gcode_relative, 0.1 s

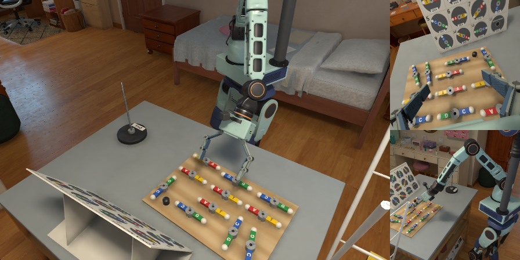R 491 442 964, 63 21 -74, 33 -95 1, 138. Base. Camera 892 942 1641, -42 -66 -63, -84 55 -2

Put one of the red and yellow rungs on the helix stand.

G91 G1 X3.9 Y13.3 Z-12.7 A0.1 B-0.1 C0.2 S138.0
